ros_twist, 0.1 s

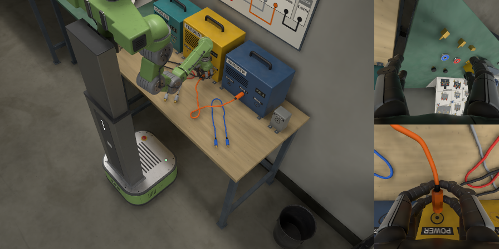R 466 -141 896, 3 -1 -100, 1 100 -1, 2, tips 19 -7 145, 18 11 146, -18 18 146, -18 -15 146. L 339 564 969, 27 38 -88, -47 85 23, 126, tips 18 74 147, 18 -74 147, -18 -74 147, -18 74 147. Base. Camera -579 -1094 2337, 41 43 -81, 74 -68 1

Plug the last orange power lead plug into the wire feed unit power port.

right_twist: {linear: {x: 0.035, y: 0.004, z: -0.005}, angular: {x: 0.00, y: 0.00, z: 0.00}}
right_gripper: {position: 0.000}
right_thumb: {thumb_x: 0.000, thumb_y: 0.000, thumb_z: 0.000}
right_index: {index_x: 0.000, index_y: 0.000, index_z: 0.000}
right_middle: {middle_x: 0.000, middle_y: 0.000, middle_z: 0.000}
right_ring: {ring_x: 0.000, ring_y: 0.000, ring_z: 0.000}
left_twist: {linear: {x: 0.000, y: 0.000, z: 0.000}, angular: {x: 0.00, y: 0.00, z: 0.00}}
left_gripper: {position: 0.126}
left_thumb: {thumb_x: 0.000, thumb_y: 0.000, thumb_z: 0.000}
left_index: {index_x: 0.000, index_y: 0.000, index_z: 0.000}
left_middle: {middle_x: 0.000, middle_y: 0.000, middle_z: 0.000}
left_ring: {ring_x: 0.000, ring_y: 0.000, ring_z: 0.000}
cmd_vel: {linear: {x: 0.000, y: 0.000}, angular: {z: 0.00}}
